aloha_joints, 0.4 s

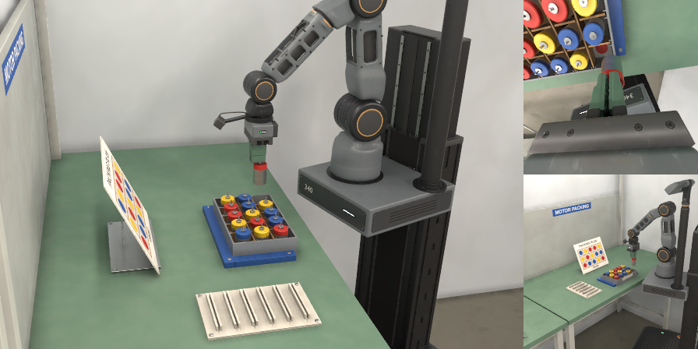R joints 15 -2 137 -1 44 5, 338 -74 162, 0 -1 -100, -32 -95 1, 2. Torso joints 487. Base. Camera 1177 1202 770, -51 -76 -40, -84 54 3
[0.253, -0.033, 2.400, -0.016, 0.776, 0.079, 0.03, 0.487, 0.000, 0.000, 0.000]

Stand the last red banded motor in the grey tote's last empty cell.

[0.183, 0.046, 2.422, -0.008, 0.675, 0.145, 0.01, 0.487, 0.000, 0.000, 0.000]
